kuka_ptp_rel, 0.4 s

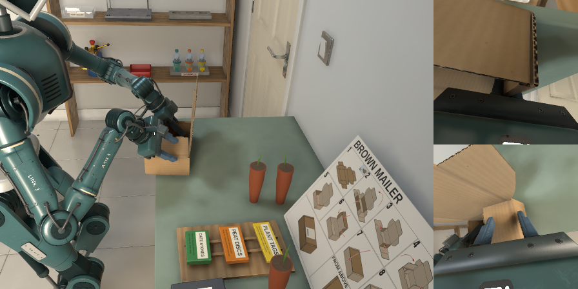R joints 17 20 -31 132 17 -87 63, 447 -84 940, 66 31 -68, -11 -86 -50, 50. L joints 42 37 -61 118 22 -83 58, 485 117 877, 61 -8 -79, 13 99 0, 9. Torso joints 397. Base. Camera 412 -1056 1609, 14 82 -55, 99 -14 5

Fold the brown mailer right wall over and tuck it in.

R: PTP_REL {A1 10.77, A2 -4.88, A3 -14.64, A4 -9.21, A5 -12.74, A6 -16.22, A7 -4.89}
R: GRIP(50.2)
L: PTP_REL {A1 0.02, A2 -0.04, A3 -0.01, A4 0.01, A5 -0.02, A6 -0.06, A7 0.01}
L: GRIP(0.0)
